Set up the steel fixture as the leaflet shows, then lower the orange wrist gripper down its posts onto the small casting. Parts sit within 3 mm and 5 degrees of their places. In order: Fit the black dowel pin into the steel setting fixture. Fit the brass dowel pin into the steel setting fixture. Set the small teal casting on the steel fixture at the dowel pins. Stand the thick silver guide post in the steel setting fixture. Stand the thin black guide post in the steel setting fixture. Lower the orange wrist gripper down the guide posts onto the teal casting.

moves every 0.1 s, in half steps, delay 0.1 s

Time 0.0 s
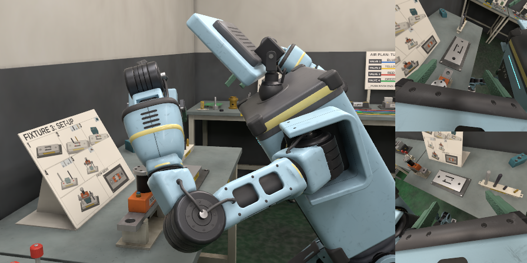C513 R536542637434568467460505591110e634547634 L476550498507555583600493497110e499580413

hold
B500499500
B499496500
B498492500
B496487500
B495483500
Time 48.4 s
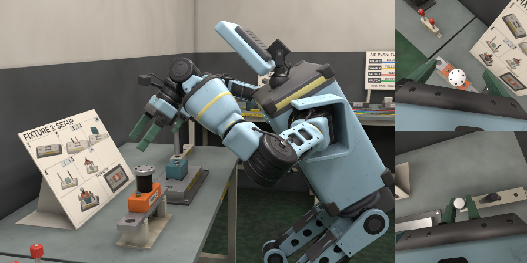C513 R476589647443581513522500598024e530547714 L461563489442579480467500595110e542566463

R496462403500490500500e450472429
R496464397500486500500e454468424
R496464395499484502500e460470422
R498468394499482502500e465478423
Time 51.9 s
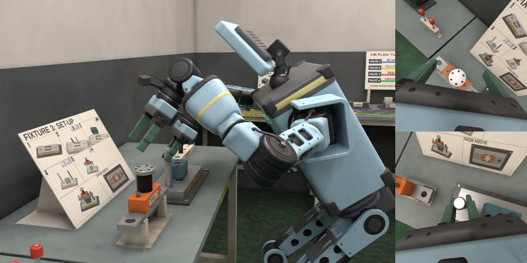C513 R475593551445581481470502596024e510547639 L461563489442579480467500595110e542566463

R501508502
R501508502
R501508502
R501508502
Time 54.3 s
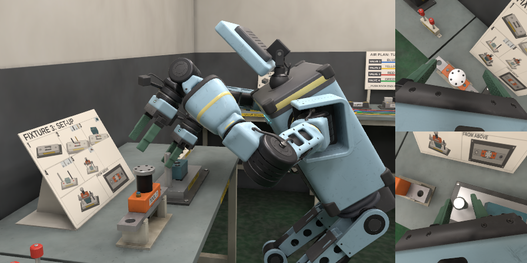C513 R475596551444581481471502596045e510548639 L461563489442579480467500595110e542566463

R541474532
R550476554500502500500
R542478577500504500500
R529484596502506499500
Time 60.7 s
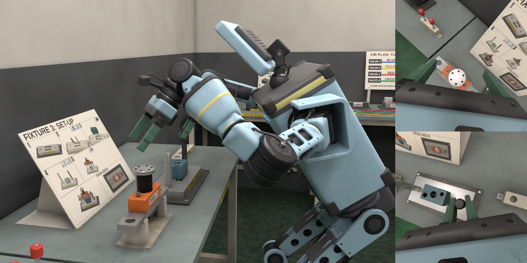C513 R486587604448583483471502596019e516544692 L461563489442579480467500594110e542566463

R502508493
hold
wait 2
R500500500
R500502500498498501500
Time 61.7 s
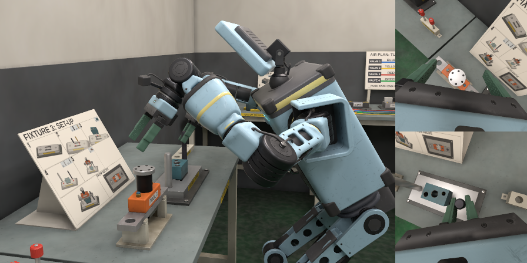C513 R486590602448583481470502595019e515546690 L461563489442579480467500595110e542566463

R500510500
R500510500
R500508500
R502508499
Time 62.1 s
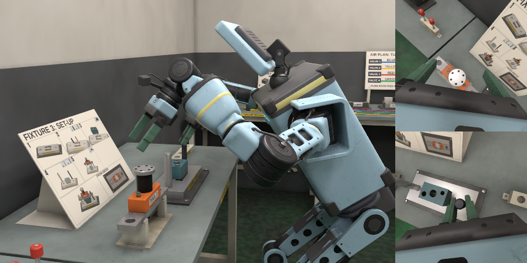C513 R486592602448583481470502595019e514547690 L461563489442579480467500595110e542566463

R502508499
R502508499
R500510500500500500500
R500510500
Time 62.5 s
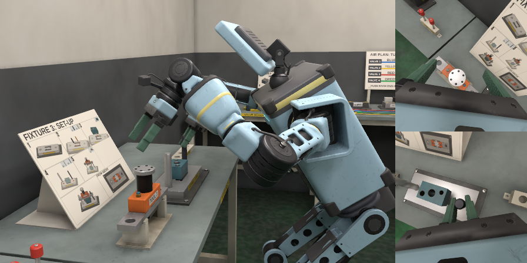C513 R486594602447583482470502595019e514548690 L461563489442579480467500595110e542566463

R500508500
R500508500
R502506499
hold
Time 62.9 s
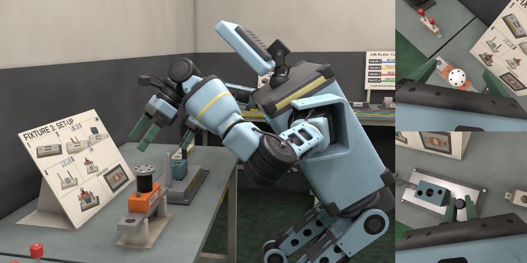C513 R486596602447583482470502595019e514549690 L461563489442579480467500595110e542566463

R500506500
hold
hold
R500498500500500500500
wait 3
R500500500500500500522
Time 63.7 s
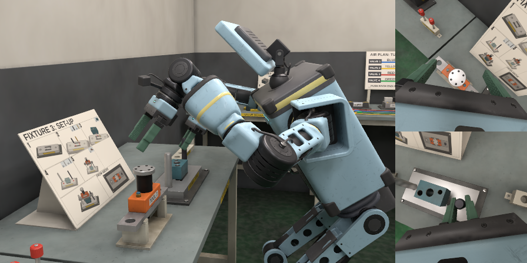C513 R486596602447583482470502595019e514549690 L461563489442579480467500595110e542566463

hold
hold
hold
hold
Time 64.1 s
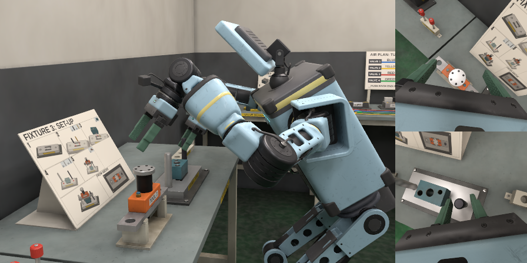C513 R486596602447583482470502595041e514549690 L461563489442579480467500595110e542566463

hold
R511490503 L510510499499506498500
R522476510 L520518498499516498494
R537456520500502500500 L523520499501530498500
R545442532 L521518502501542496487
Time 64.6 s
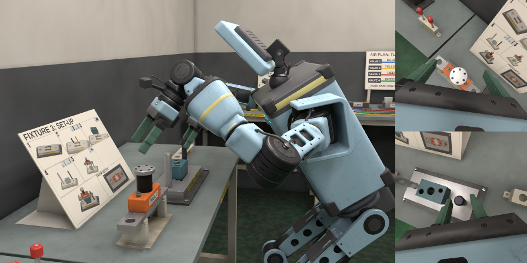C513 R489593604447583482470502595041e515547692 L464566489441579485475500597104e547568460

R541434548501504498500 L522516504500548494500
R531432562501506498500e540460551 L522516504500548492492
R524430568501508498500e546462557 L520516503500544494500
R521430571501506498500e550470556 L519514501500540494497
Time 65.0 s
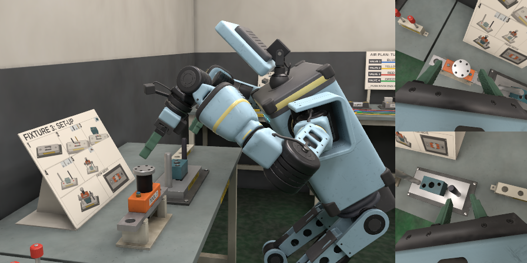C513 R497581613447583483473502596041e521541699 L468569489443582503505501600085e554568457

R517430572501506498500 L516512499499532496500
R515432573502506499500 L513514500499524496500
R516440566502506499500 L505516503499514498500
R516446560501506498500 L499516502
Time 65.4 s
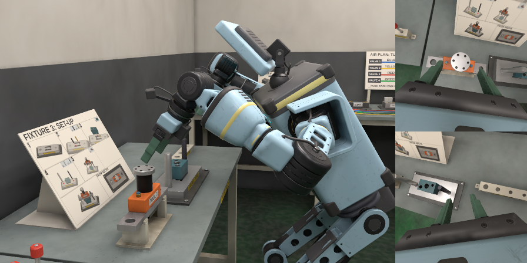C513 R501564630447584487478501597041e534535714 L471572490448584517531500595082e559568454

R514456548 L498510501
R511464536
R509474524
R506484515
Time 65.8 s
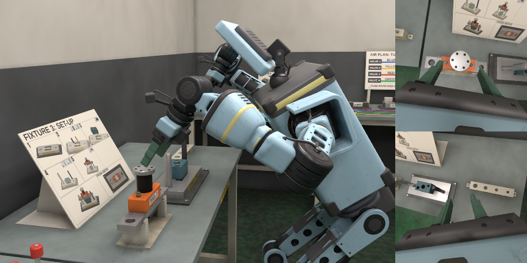C513 R504555640447584488480501598041e540534719 L471574490448584517532500595082e559568454

R502492508
hold
hold
hold
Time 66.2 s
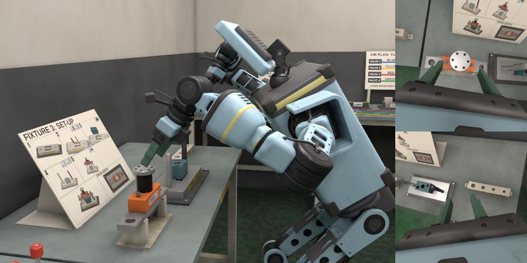C513 R505553641447584488480501598041e541534720 L471574490448584517532500595082e559568454

L486516502
L474532504
L471542507
L473542508502500499500
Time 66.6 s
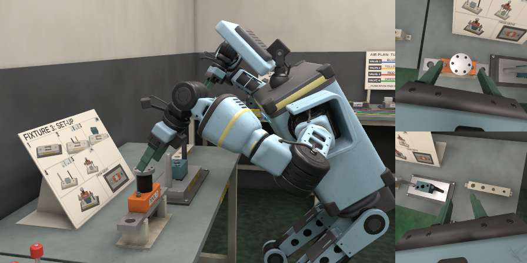C513 R504553641447584488480501598041e541534720 L468578490448584517532500595082e558570455

L481532506
L487522504
hold
L498504501
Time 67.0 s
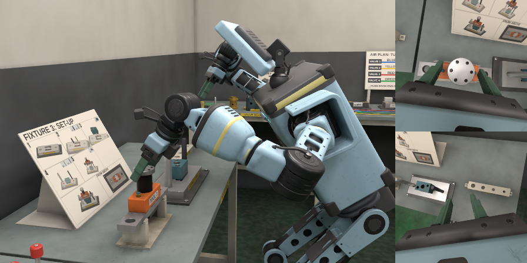C513 R504553641447584488480501598041e541534720 L464585491449584518532499595082e556572456

hold
L500500500500500500464
hold
hold
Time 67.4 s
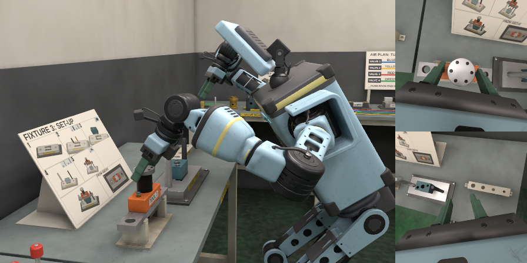C513 R504553641447584488480501598041e541534720 L464585491449584518532499595058e556572456

hold
hold
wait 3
L500478500
L500456500
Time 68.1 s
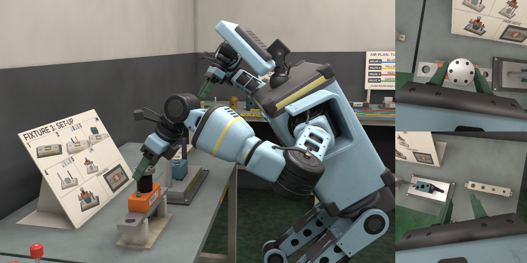C513 R504554641447584488480501598041e541534720 L464585491449584518532499595057e556572456

L500430500
L502422501
L504426507499500504500
L500438515
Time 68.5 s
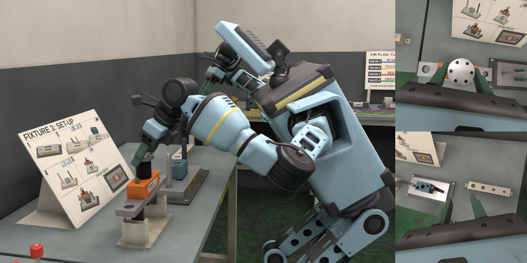C513 R504553641447584489480501598041e541534720 L464572492449585517532500595057e550570459

L492444538
L488444564
L486440586
L486442594
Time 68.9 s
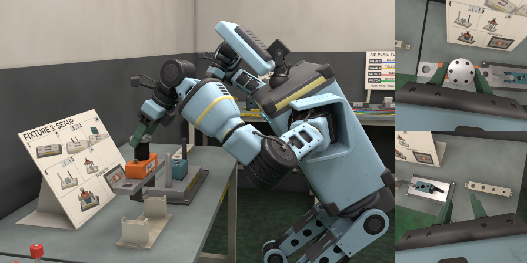C513 R504554641447584489480501598041e541534720 L461563501449584517531500595057e542567463

L487446598
L492448598e448468549
L497452601e457456546
L501454602e462452547
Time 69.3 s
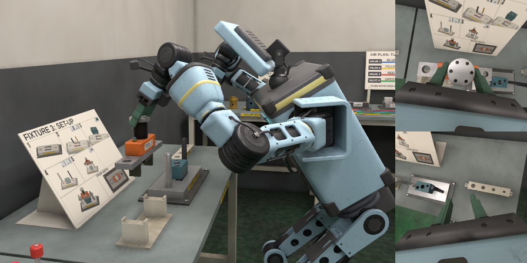C513 R504554641447584489480501598041e541534720 L457554525449584517531500595057e526559477

L508458604e469450543
Re501502502 L514466602e470456547
L522468602e474456547
L526474603e479454548
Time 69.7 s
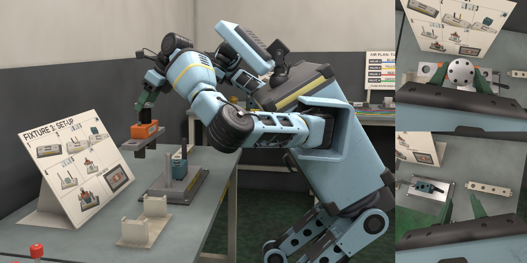C513 R504554641447584489480501598041e541534720 L458548544449584517531500595057e521552485

Re504496501 L534476600e479460550
L542484598e480468552
L552490591e491462538
L562502582e495468531
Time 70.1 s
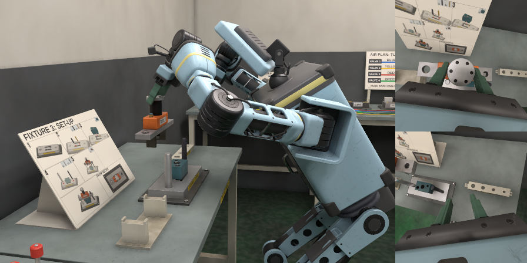C513 R504554641447584489480501598041e541534720 L465546566449584517531500595057e516544496

L565516558e495488518
L561530536e495506506
L544540514500500500500e497520490
L526540503e498522488
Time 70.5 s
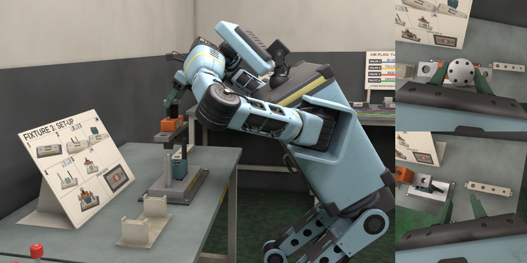C513 R504554641447584488480501598041e542534720 L478554578448584518531499595057e514543500

L511530497e500518487
L508518498e500514492
Le501504496
L504492499
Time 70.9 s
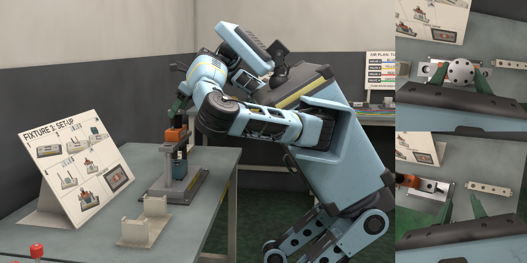C513 R504554641447584488480501598041e541534720 L480561578449584517531500595057e514546499

hold
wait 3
L504488501
hold
hold
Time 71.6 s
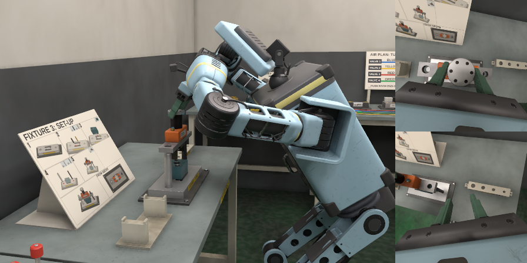C513 R504554641447584488480501598041e541534720 L479560578449584517531500595057e514546499

hold
L501494498
L499496496502502499500
L501500498
L504500499
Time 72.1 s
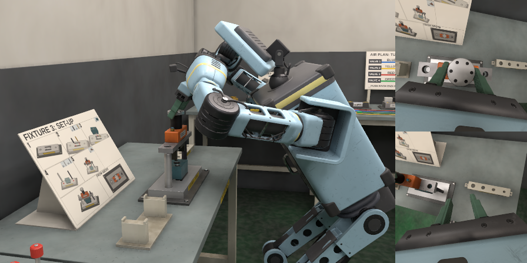C513 R504554641447584488480501598041e541534720 L479561577449584518532499595057e514547499

L504504499
L504506499
L504510499e503500495
L504512499
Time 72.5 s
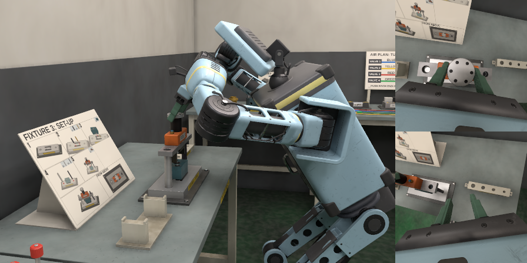C513 R504554641447584488480501598041e541534720 L479564577449584518532499595057e514549498

L504514499
L504518501
L504520501
L504520499
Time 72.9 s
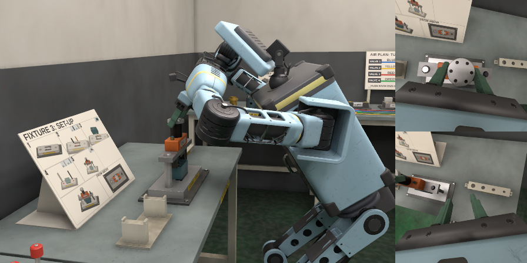C513 R504554641447584488480501598041e541534720 L479570577449584518532499595057e514552496

L504516499
L504512499
L504506499
L504502499
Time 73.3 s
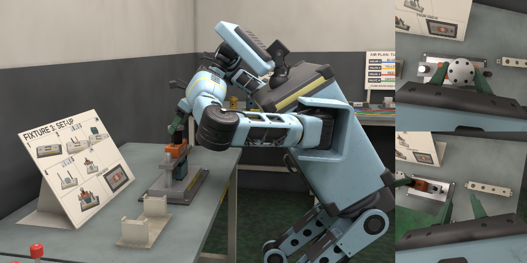C513 R504554641447584488480501598041e541534720 L479575577449584518532499595057e514555496

L504498499
L504500499
hold
L502500499
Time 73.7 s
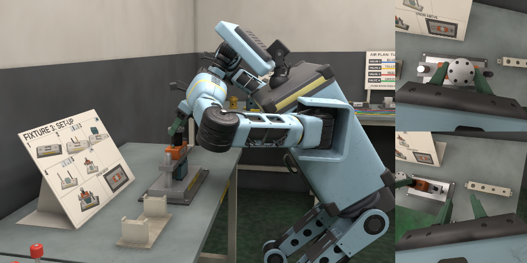C513 R504554641447584488480501598041e541534720 L479576577449584518532499595057e514555496

hold
hold
L502492499
hold
hold
hold
L504490499
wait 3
L504492499500500500522
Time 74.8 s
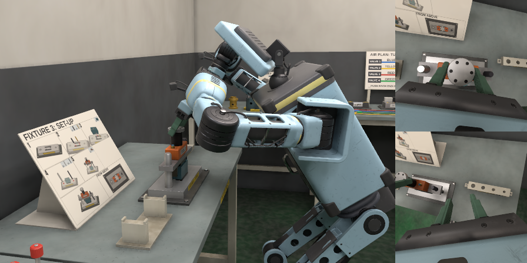C513 R504554641447584488480501598041e541534720 L479576577449584518532499595057e514555496

L500500500
hold
L500508500
hold
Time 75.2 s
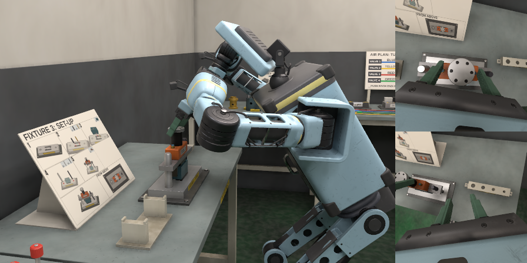C513 R505553641447584488480501598041e541534720 L479575577449584518532499595079e514555496

L508494498
L517480495
L522460491
L524444491
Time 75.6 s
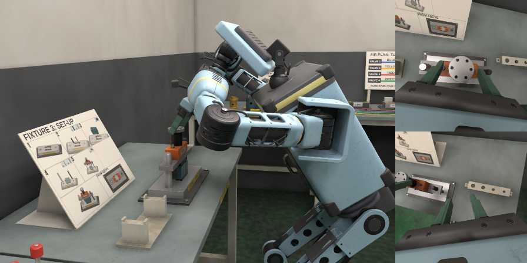C513 R504554641447584488480501598041e541534720 L482571576449584518532499595079e514552495

L521430492
L515426495e510446505
L511432497e515440502
L508444498e515448502
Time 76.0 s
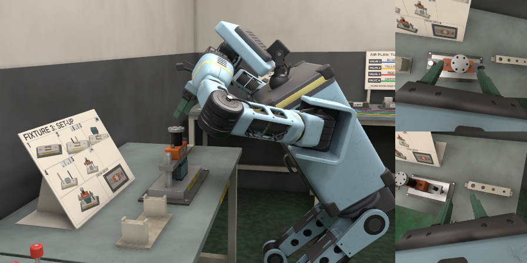C513 R504554641447584488480501598041e541534720 L486556575449584518532499595079e516542496

L505458496
L504472499
L502484499
hold
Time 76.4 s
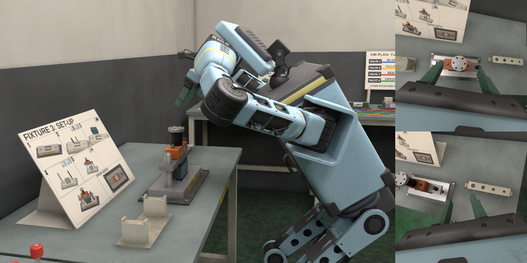C513 R504554641447584488480501598041e541534720 L487549575449584518532499595079e518537496

hold
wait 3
L498502501
hold
hold
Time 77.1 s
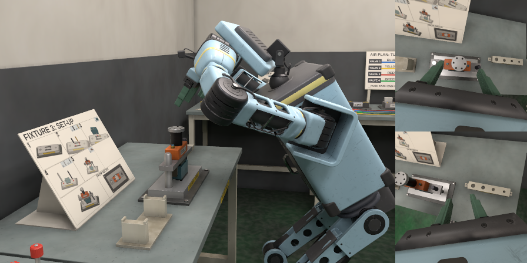C513 R504554641447584488480501598041e541534720 L487549575449584518532499595079e518537496

hold
hold
hold
hold
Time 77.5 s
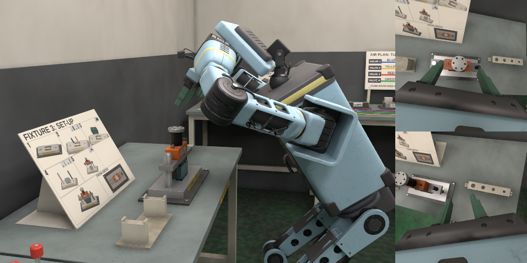C513 R504554641447584488480501598041e541534720 L487549575449584518532499595079e518537496

hold
hold
hold
hold
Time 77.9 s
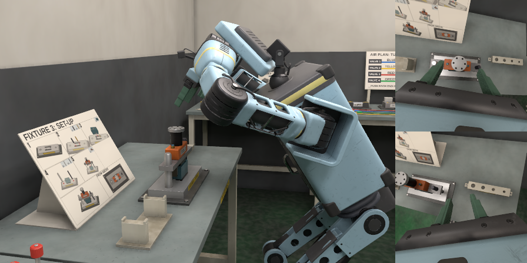C513 R504554641447584488480501598041e541534720 L487549575449584518532499595079e518537496

done
